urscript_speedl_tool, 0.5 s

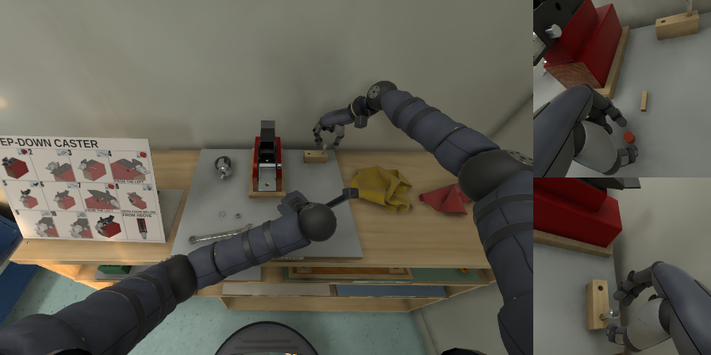R 205 493 570, 1 100 1, -86 0 51, 32, tips 15 24 125, 24 70 126, 6 71 126, -10 40 66, -22 39 60. L 104 559 329, 23 96 14, 49 1 -87, 15, tips 15 -26 124, 15 -68 126, 6 -44 74, -10 -40 66, -22 -40 59. Base. Head 0 50. Camera 607, 0 77 64, 100 0 0

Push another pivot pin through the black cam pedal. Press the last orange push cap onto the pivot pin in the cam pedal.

speedl(in_tool([0.001, 0.000, 0.022, 0.00, 0.00, 0.00]), a=5) # right
rq_move(183) # right
set_thumb([0.000, 0.005, 0.000]) # right
set_index([0.000, 0.000, 0.000]) # right
set_middle([0.000, -0.001, -0.001]) # right
set_ring([0.000, 0.000, 0.002]) # right
set_little([0.002, 0.000, 0.000]) # right
speedl(in_tool([-0.001, -0.001, 0.010, 0.00, -0.01, 0.00]), a=5) # left
rq_move(215) # left
set_thumb([0.000, 0.000, 0.000]) # left
set_index([0.000, 0.000, 0.000]) # left
set_middle([0.000, 0.000, 0.000]) # left
set_ring([0.000, 0.000, 0.000]) # left
set_little([0.000, 0.000, 0.000]) # left
set_base([0.000, 0.000, 0.000])
set_head([0.00, 0.00])
